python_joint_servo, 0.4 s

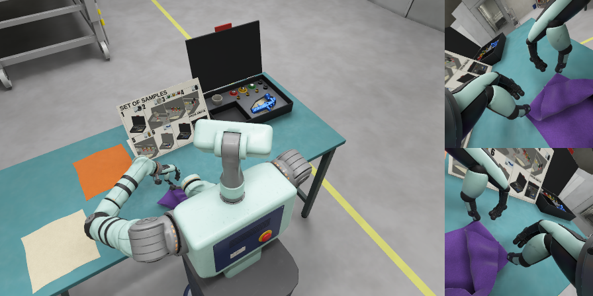R joints 16 -1 -50 111 24 -145 145, 356 -21 52, 14 13 -98, 72 -70 2, 21, tips 13 23 104, 18 55 105, 4 58 105. L joints 48 36 -54 91 97 -67 -1, 433 31 53, -18 -8 -98, -31 95 -2, 21, tips 13 -24 104, 18 -56 105, 4 -58 105. Torso joints 320. Base. Camera -369 263 1180, 57 -34 -75, -52 -85 0
right.servo_j([0.271, -0.023, -0.867, 1.937, 0.427, -2.530, 2.533])
right.gripper.move(0.021)
right.move_thumb(0.013, 0.023, 0.104)
right.move_index(0.018, 0.055, 0.105)
right.move_middle(0.004, 0.058, 0.105)
left.servo_j([0.838, 0.620, -0.950, 1.592, 1.698, -1.163, -0.018])
left.gripper.move(0.021)
left.move_thumb(0.013, -0.024, 0.104)
left.move_index(0.018, -0.056, 0.105)
left.move_middle(0.004, -0.058, 0.105)
torso.move(0.320)
base.move(0.000, 0.000, 0.000)

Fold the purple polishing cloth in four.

right.servo_j([0.293, 0.023, -0.905, 1.887, 0.439, -2.467, 2.576])
right.gripper.move(0.025)
right.move_thumb(0.013, 0.021, 0.105)
right.move_index(0.018, 0.059, 0.106)
right.move_middle(0.004, 0.058, 0.106)
left.servo_j([0.813, 0.593, -0.958, 1.550, 1.667, -1.136, -0.063])
left.gripper.move(0.025)
left.move_thumb(0.013, -0.021, 0.104)
left.move_index(0.018, -0.058, 0.105)
